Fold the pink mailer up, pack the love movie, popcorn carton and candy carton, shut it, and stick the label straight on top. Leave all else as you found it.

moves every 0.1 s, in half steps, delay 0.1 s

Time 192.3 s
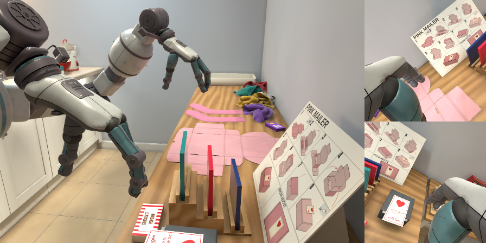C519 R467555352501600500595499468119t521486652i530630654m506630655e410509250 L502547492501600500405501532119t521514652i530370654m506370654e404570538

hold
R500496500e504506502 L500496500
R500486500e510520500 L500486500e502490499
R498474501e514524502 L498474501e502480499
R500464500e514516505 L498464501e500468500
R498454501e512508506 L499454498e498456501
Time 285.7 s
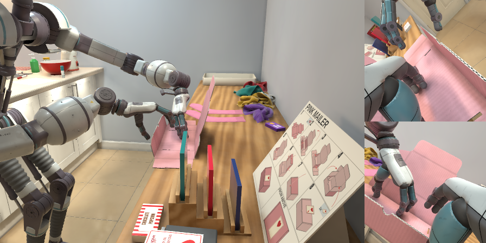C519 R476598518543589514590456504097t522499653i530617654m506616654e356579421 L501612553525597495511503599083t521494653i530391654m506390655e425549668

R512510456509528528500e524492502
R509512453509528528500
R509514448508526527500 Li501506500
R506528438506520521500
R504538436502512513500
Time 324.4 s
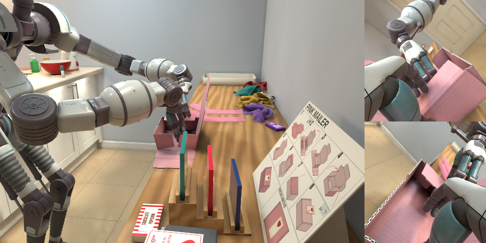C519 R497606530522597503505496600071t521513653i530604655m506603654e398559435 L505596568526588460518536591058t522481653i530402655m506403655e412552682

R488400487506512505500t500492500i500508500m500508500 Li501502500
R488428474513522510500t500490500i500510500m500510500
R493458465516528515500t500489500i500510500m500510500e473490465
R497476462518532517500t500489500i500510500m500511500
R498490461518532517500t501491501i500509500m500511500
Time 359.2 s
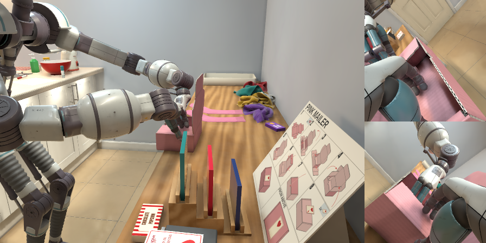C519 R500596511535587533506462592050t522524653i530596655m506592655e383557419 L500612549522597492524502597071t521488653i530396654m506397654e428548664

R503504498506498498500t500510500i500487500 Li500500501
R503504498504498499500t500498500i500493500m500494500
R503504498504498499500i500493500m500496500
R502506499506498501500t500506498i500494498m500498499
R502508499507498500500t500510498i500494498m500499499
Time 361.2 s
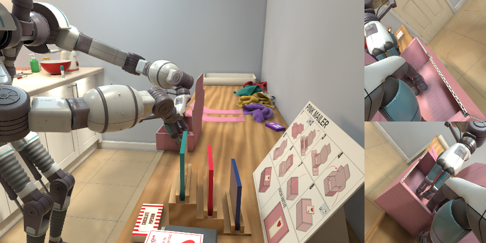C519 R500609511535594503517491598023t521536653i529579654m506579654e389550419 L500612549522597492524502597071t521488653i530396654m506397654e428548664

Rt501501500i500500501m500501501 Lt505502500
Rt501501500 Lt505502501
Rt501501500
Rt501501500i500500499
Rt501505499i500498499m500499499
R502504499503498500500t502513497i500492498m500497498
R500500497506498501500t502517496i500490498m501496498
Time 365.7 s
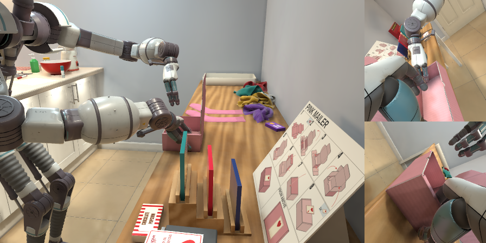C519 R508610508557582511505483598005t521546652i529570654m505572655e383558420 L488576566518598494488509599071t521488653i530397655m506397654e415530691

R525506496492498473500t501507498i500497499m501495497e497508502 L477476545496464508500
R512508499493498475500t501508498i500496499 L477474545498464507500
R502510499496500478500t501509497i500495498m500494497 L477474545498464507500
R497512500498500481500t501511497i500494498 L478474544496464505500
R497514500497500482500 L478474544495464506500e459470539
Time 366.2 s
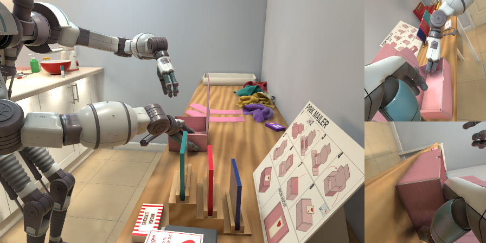C519 R512611508572569508501488599005t521546652i530570654m506572654e380561420 L482569578514599496456510589071t521488653i530397655m506397654e404524701

R496518501496500485500m500493497 L478474544495464506500
R496524501498500487500 L479474546496464508500
R494532499498500484500i500492498m500495498 L478476544498462507500
R494536499498500484500 L481476544498462507500
R494536499498498484500 L481476544498464507500
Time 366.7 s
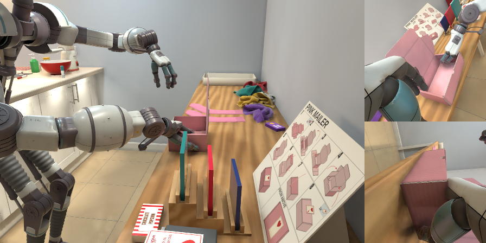C519 R512611508577563507501489599005t521546652i530570654m505572655e378562419 L475562590510599495429510569071t521488653i530397655m506397654e393517710

L485478539496468505500
L493488520498482504500
hold
L506500498501500502500
L506500498
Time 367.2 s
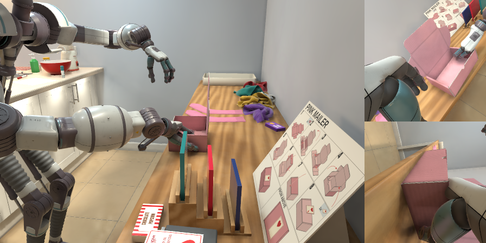C519 R512611507576564506501488599005t520546652i530570654m505572655e379562419 L471559596507600495417509555071t521488653i530397655m506397654e388515713

hold
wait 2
L505502496
L506502495
L509502496
hold
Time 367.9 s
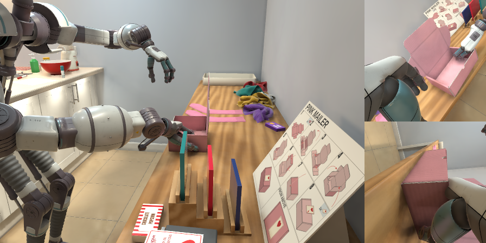C519 R512611507576564506501488599005t520546652i530570654m505572655e379562419 L472559596507600495417509555071t521488653i530397655m506397654e389515713

hold
hold
R497520502499496496500t501506498i499495498m500497498
R501508502502496509500t500501500i500499500m500499500
R504496502503498510500t501499500i501500500m500501500
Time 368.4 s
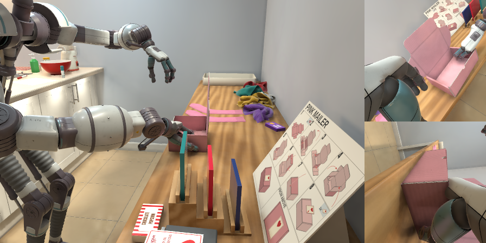C519 R512612507573568507501489599005t519546652i530571655m505572655e380561419 L472559596507600495417509555071t521488653i530397655m506397654e389515712

R503484500502498509500i501501500
R497470502501498504500t501499500m500501500
R488454504501500502500i500501500m500501500
R480438503502500506500t500496500i500504500m500504500e500464477
R478424501502500516500t501490500i499509500m500509499
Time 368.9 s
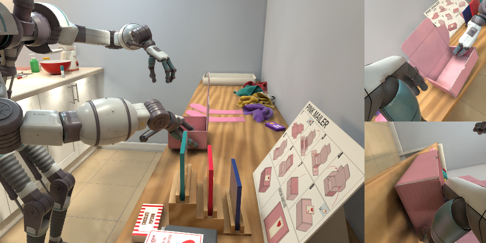C519 R511605508568572508502487599010t520544652i531572655m505575655e382556417 L473558596507600495417509555071t521488653i530397655m506397654e389515712

R482412499505502529500
R486410498507504535500t501495501m501504500
R494402485504510532500i500502500
R497396472503518528500m500499500e520434480
R503392460500524520500e512430476
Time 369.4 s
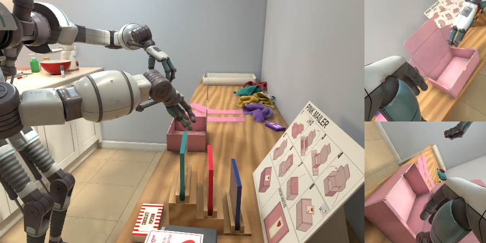C519 R506582506550586508510485598027t521535653i530581655m506582655e387541413 L473559596507600495417509555071t521488653i530397655m506397654e389515712

R506396455499528516500e506434478 L499502498
R510402450500532513500
R511412442500534513500
R512438430500534513500
R515462421502536513500
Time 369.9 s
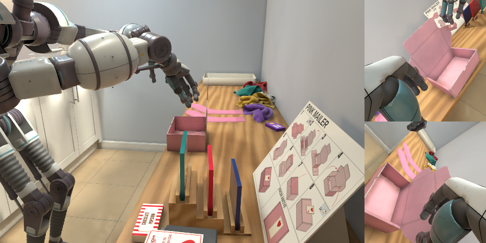C519 R508556493539592496538488592027t521535653i530581655m506582654e387527408 L473559596507600495417509555071t521488653i530397655m506397654e389515712

R515482414504538515500
R515488414505538514500e484478482
R515492414504536512500e485478484
R515494411504536512500e486482485
R516492412504538512500e490484490
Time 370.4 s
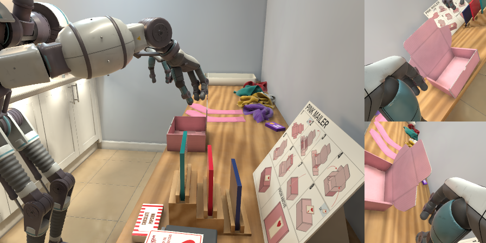C519 R511552470525596489567491574027t521535653i530581655m505582654e384522403 L473559596507600495417509555071t521488653i530397655m506397654e389515712

R515494411505538514500e491484492
R515494411505538514500
R515494411504538512500
R515494414504536512500
R514492412504536512500
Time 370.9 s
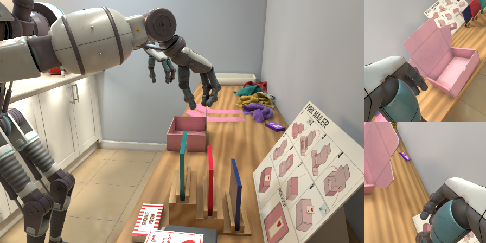C519 R514550447510599488588497547027t521535653i530581655m505582654e383518402 L473559596507600495417509555071t521488653i530397655m506397654e389515712

R515492411502536513500
R515490411504538512500e512478503
R516484412506538511500e514474505
R514480412506538511500e515476506
R513476415507538510500e519478508
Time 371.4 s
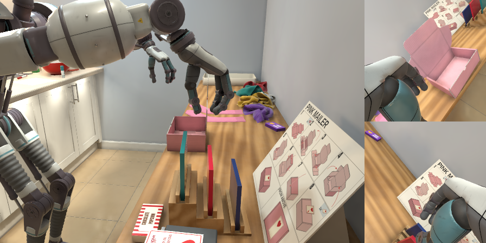C519 R518547425495600493599506516027t521535653i530581655m505582654e386513403 L473559596507600495417509555071t521488653i530397655m506397654e389515712

R512484420509536508500e516484508
R509518443506524505500e506500505
R505552471501512502500
R501550492500504500500
hold
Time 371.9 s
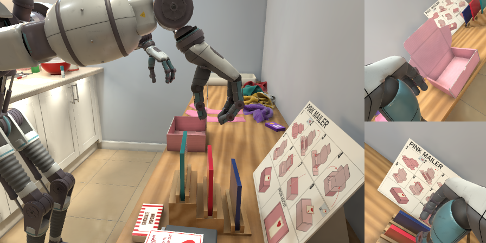C519 R519551410489599501599511494027t521535653i530581655m505582654e388514405 L473559596507600495417509555071t521488653i530397655m506397654e389515712

hold
R498500501
hold
hold
R500502500
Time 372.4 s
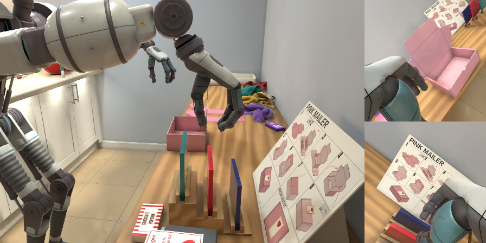C519 R519552410489599501599511494027t521535653i530581655m505582654e387514404 L473559596507600495417509555071t521488653i530397655m506397654e389515712

R497502500
hold
hold
hold
hold
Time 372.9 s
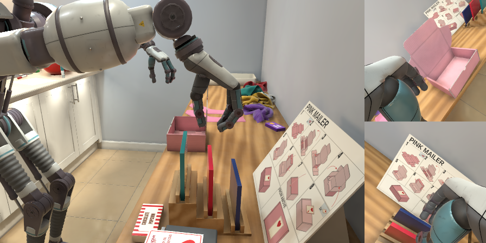C519 R519552410489599501599511494027t521535653i530581655m505582654e387514404 L473559596507600495417509555071t521488653i530397655m506397654e389515712

R499538496
R497572492
R496592491
R500578493
R499568498e496520501
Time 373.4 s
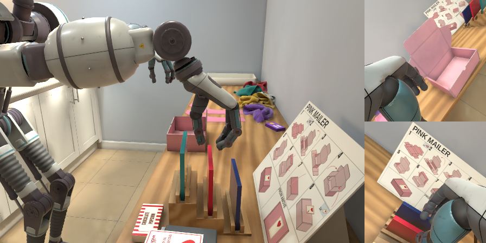C519 R519567409489599501599511494027t521535653i530581655m505582654e385520404 L473559596507600495417509555071t521488653i530397655m506397654e389515712

R498556501
R498542501
R498532501
R500518500
hold
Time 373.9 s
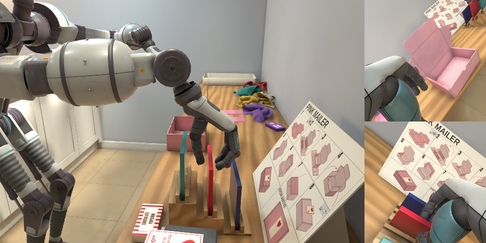C519 R519577409489599501599511494027t521535653i530581655m505582654e385524405 L473559596507600495417509555071t521488653i530397655m506397654e389515712

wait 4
R500500500
hold
hold
Rt500504500i500496500m500497500
Rt500506500i500495500m500495500
Ri500495500m500495500
Rt500505500i500495500m500495500
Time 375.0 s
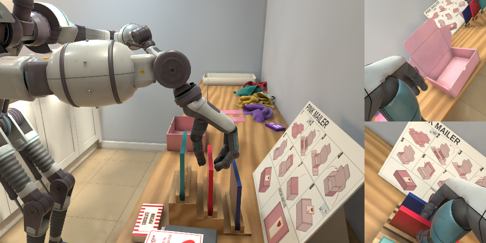C519 R518577409489599501599511494017t521540653i530577655m506577654e385524405 L473559596507600495417509555071t521488653i530397655m506397654e389515712

Rt500505500i500495500m500495500
Rt500505500i500494500m500495500
Rt500505500i500494500m500495500
Rt500501500i500498500m500499500
R500500500t501509497i500495498m500498499
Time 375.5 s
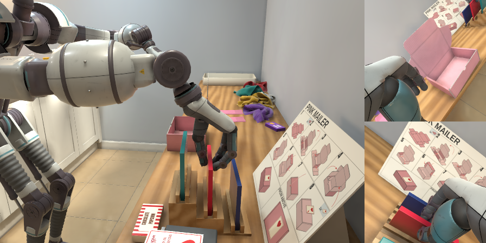C519 R519577409489599501599511494008t521543654i530571656m505572655e385524405 L473559596507600495417509555071t521488653i530397655m506397654e389515712

Rt502517494i499490496m501496498
Rt502522491i499486494m501494496
Rt502521492
Ri500485494m500493497
hold
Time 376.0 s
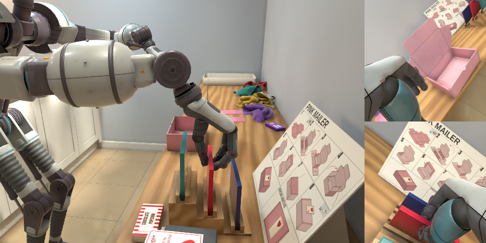C519 R519577409489599501599511494005t522546653i530571655m506572654e385524405 L473559596507600495417509555071t521488653i530397655m506397654e389515712

hold
R498476501 Lt500503500i500496500m500497500
R500450500 Lt500506500i500493500m500493500
R500416500 Lt500509500i500490500m500490500
R501396502 Lt500511500i500490500m500489500
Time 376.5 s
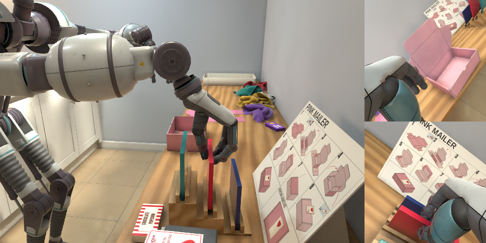C519 R518569409489599501599511494005t522546653i531571655m506572654e385521404 L473559596507600495417509555083t521493653i530390655m506390654e389515712

R501384502e510450497 Lt500511500i500489500m500489500
R501386504e506450498 Lt500511500i500491500m500490500
R490402523503496490500e484468485 Lt500510499i500490499m500490500
R479426549506492481500e457492473 Lt500509499i500492499m500490500
R468462570508490471500e433514461 Li500494499
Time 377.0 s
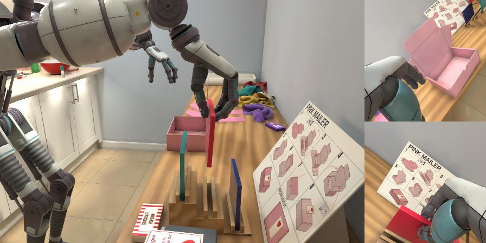C519 R517543414496600502600504497005t522546653i531571655m506572654e382512401 L473559596507600495417509555118t521511652i530373654m505373654e389515712

R462490582512488466500e419528459 Lm500497500
R458510587513486465500e414534462
R460508590512486463500e419528469
R460514590512486463500e422526474
R460516590513486465500
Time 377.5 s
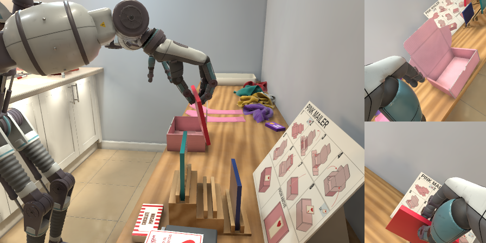C519 R508542436526596512596473507005t522546653i531571655m506572654e362519392 L473559596507600495417509555119t521514652i530370653m505370654e389515712

R460514590515486464500
R460514590514486462500 L501496494
R462516589514486462500 L511476464503506500500
R462516589512486463500 L520452434506512498500
R464518588513486465500e464554505 L528440414506514498500
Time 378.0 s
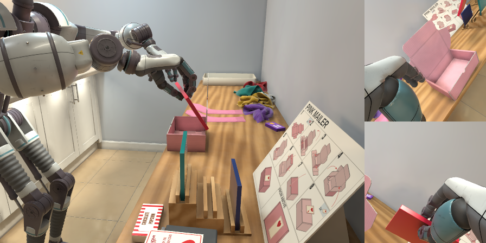C519 R499545459553581526581443513005t522546653i531571655m506572654e348528389 L474554589507600496419508559119t521514652i530370653m505370654e396517708

R465518587513486465500e470564513 L530438410507514500500e600506430
R465516587512486466500e476580521 L525440413507514500500
R466514584511486464500e475602534 L522442420508512497500
R466516581512488466500e475624549 L520446424506512498500
R467516583512488466500t502520493m501492496e473646571 L522442420506514498500
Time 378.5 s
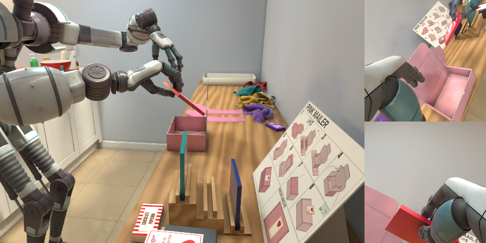C519 R491547482571558540558420514005t522546653i531571655m506572654e342549396 L481539568508600501427505568119t521514652i530370653m505370654e420517690

R468518584511488464500e473662593 L524442416506514498500
R468518584511488462500 L525442413506514498500
R467518585511488462500 L525440413506514498500
R468516587512488463500 L525438413506514498500
R469516589512486463500 L520454410506512498500e556466408
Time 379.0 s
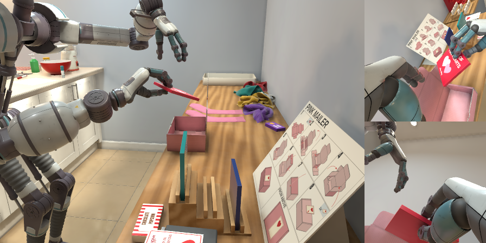C519 R483550504580530552529405511005t522546653i531571655m506572654e335588424 L488524547510599506436501577119t521514652i530370653m505370654e438511667

R469516589512486463500 L516480405505510496500e546476412
R476514568510490470500 L506516405503508498500
R490506533 L496550415
L493552440
L494530472
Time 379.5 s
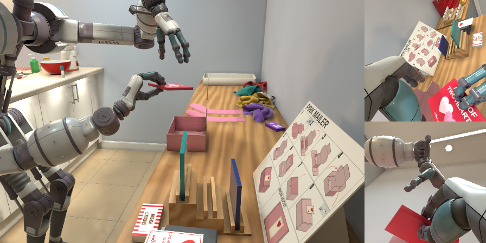C519 R478552517580511559509401506005t522546653i531571655m506572654e332603446 L489528525510599509441499581119t521514652i530370653m505370654e447511648

hold
hold
R500500503 L500500503
hold
hold
